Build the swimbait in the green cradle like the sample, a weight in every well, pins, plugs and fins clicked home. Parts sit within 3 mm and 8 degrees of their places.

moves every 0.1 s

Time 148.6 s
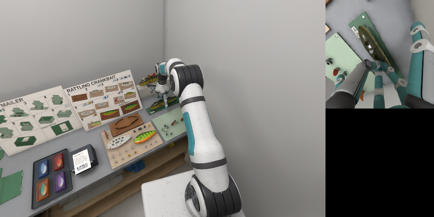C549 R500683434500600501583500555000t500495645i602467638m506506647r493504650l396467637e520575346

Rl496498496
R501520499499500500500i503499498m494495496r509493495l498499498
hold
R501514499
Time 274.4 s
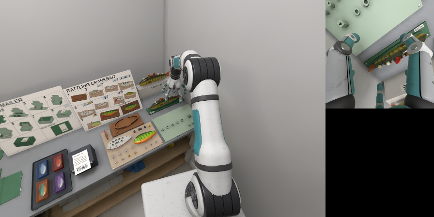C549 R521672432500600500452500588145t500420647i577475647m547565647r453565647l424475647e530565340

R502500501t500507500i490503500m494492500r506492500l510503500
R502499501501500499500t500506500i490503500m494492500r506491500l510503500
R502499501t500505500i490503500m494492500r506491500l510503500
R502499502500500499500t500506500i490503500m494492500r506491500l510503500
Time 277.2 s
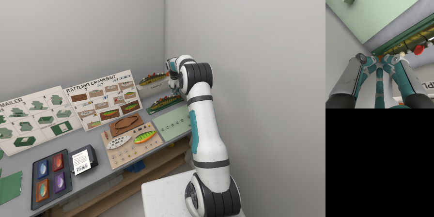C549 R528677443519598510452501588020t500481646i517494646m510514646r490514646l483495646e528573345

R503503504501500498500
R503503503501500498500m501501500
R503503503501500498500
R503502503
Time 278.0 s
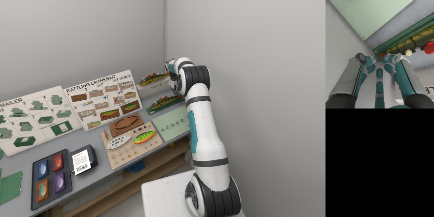C549 R530681446525596512452502588024t500480646i519494647m512516647r488516647l481494647e527577347

R503502502501500499500
R502501502501500498500
R502501502
R502502501501500499500
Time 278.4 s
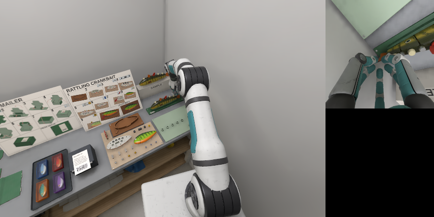C549 R531682448527595513452501588024t500480646i519494647m512516647r488516647l481494647e527578348

R502502501
R501501501
R502500501501500499500
R502500500
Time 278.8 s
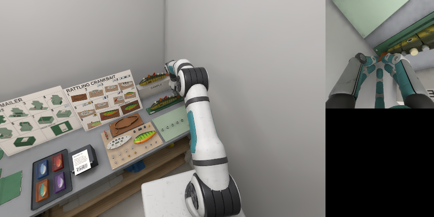C549 R532683449528595514452501588024t500480646i519494647m512516647r488516647l481494647e527579348

hold
hold
R503506501502500497500
R506513502504500495500
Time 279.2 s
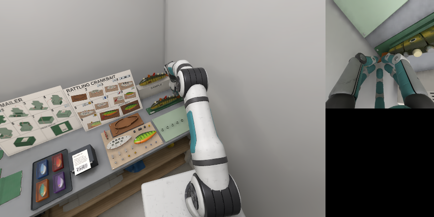C549 R533685449531594516452501588024t500480646i519494647m512516647r488516647l481494647e526580348

R505516501503500496500
R504513501
R503509500
R502504500
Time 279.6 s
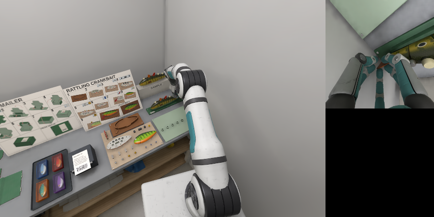C549 R534690450533593518452501588024t500480646i519494647m512516647r488516647l481494647e526583350

R500501499
R500500499
Rt500501500i498501500m499498500r501499500l502500500
Rt500505500i495502500m497496500r503496500l505501500
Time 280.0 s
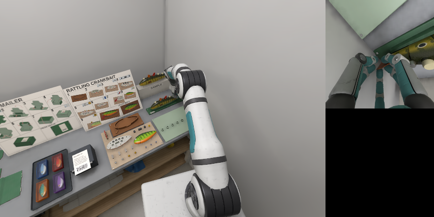C549 R534690450533593518452500588022t500481646i518494647m511516647r489515647l482494647e526583350

Rm497496500
Rt500505500i495502500m497495500r503496500l505502500
Rt500505500i495502500m497495500r503495500l505502500
Rt500505500i494502500m498497500r503495500l505502500
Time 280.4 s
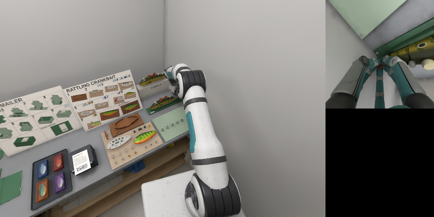C549 R534690450533593518452500588011t500488647i513496648m508512648r491511648l487495648e526583350

Rt500505500i494502499m500500499r501499499l506502499
Rt500505500i492503500l507503499
Rt500506500i491503501l509503501
Rt500503498i491503499m498497498r502496498l509503500
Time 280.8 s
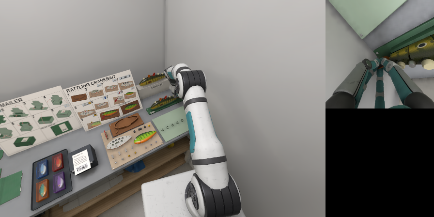C549 R534690450533593518452500588011t500490649i510497652m509513647r492513648l489497651e526583350

Rt500505497i492502493m496493497r505493497l508502494
Rt500505496l507502492
R500499500
hold
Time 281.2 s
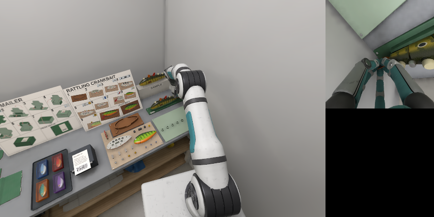C549 R534691450533593518452500588008t500491647i510497648m508511647r493511647l490497648e526584350

R500499500t500504498i493503495m497495497r503494497l506502496
R500499500i494503496
R500499500l506503496
Rt500503498
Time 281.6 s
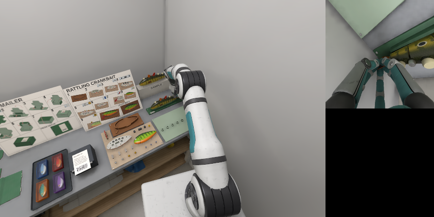C549 R534691451533593518452500588008t500491647i510497648m508511647r493511647l490497648e526584350

hold
hold
R500496499502500498500
R499494498504500495500t500503498i495504496l505503497
R499493498504500494500
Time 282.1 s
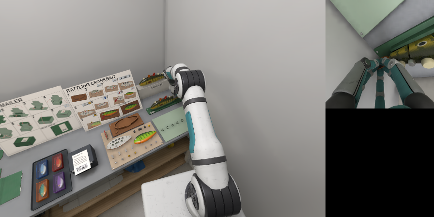C549 R533690450537591520452500588008t500490646i510497648m508511647r493511647l490497648e524583349

R499493499503500494500
R499494499503500495500l505503496
R499496498502500496500
R500498498501500498500
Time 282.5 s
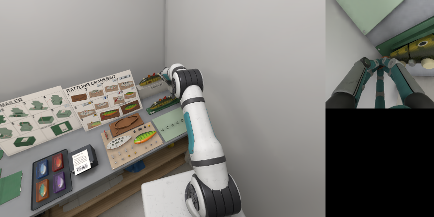C549 R533687450543587524452500588008t500490646i510497648m508511647r493511647l490497647e522581348

R500499499
R500499499i496504496l504504497
hold
R500499498t500502498
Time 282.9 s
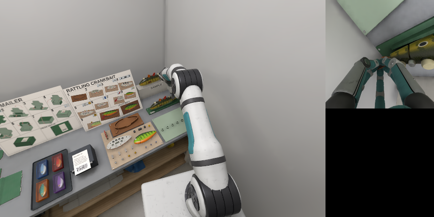C549 R533687450544587524452500588008t500490646i510497647m508511647r493511647l489497647e522581348

hold
R500499499i496505497
hold
hold
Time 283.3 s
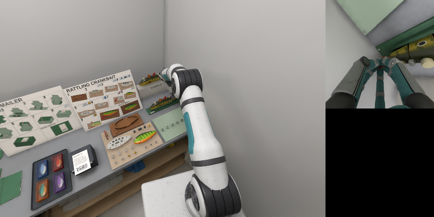C549 R533687450544587524452500588009t500490645i511497647m508511647r493511647l489497647e522581348

hold
hold
hold
hold
hold
hold
hold
hold
hold
hold
hold
Ri497505498
hold
hold
Rl504504497
Ri497505497
hold
hold
Rt500502499
hold
hold
hold
hold
Rl503504498
hold
hold
hold
hold
hold
hold
Rt500501499i498506498
hold
hold
hold
Rt500502499
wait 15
Rl504504498
Rl504504498
Rl504504497
hold
Ri497505498
hold
hold
hold
hold
hold
hold
hold
hold
hold
hold
hold
hold
hold
hold
R500500499
R501501499
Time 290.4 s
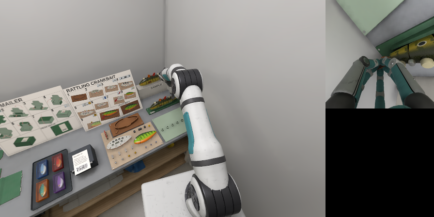C549 R533688450544587524452500588009t500489645i510497647m508511647r493511647l489497647e522581348

R501501499500500501500
R501501500
R501501500499500501500
R501501499499500502500
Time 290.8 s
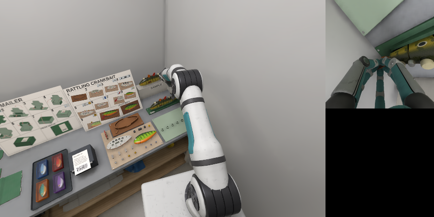C549 R533689450543587523452500588009t500489645i510497647m508511647r493511647l489497647e522582349

R502500500
R502500500500500501500
R501501499499500501500
R501501499499500502500i498506497
